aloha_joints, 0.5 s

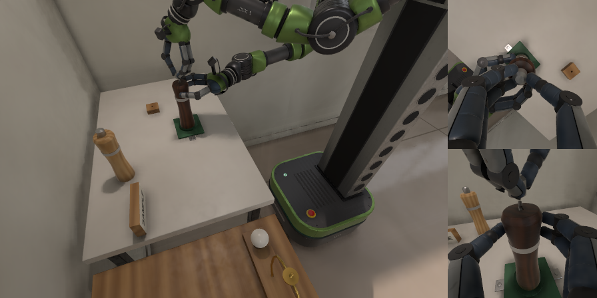R joints -4 -5 90 91 -28 -1, 656 -159 165, 99 -14 -9, -14 -99 0, 46, tips 0 -31 145, 12 33 146, -12 31 146. L joints -37 42 66 -3 -67 163, 663 -163 229, 18 17 -97, 67 -75 -1, 10, tips 0 13 144, 12 -14 147, -12 -14 146. Torso joints 669. Base. Camera 724 511 564, -20 -66 -73, -95 32 -3
[-0.638, 0.730, 1.159, -0.057, -1.163, 2.850, 0.08, 0.000, 0.013, 0.144, 0.012, -0.014, 0.147, -0.012, -0.014, 0.146, -0.071, -0.081, 1.563, 1.597, -0.487, -0.010, 0.37, 0.000, -0.031, 0.145, 0.012, 0.033, 0.146, -0.012, 0.031, 0.146, 0.669, 0.000, 0.000, 0.000]

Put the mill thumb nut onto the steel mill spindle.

[-0.641, 0.725, 1.164, -0.065, -1.153, 2.862, 0.00, 0.000, 0.006, 0.142, 0.012, -0.008, 0.144, -0.012, -0.007, 0.144, -0.071, -0.081, 1.563, 1.597, -0.487, -0.010, 0.25, 0.000, -0.019, 0.142, 0.012, 0.021, 0.144, -0.012, 0.021, 0.144, 0.669, 0.000, 0.000, 0.000]
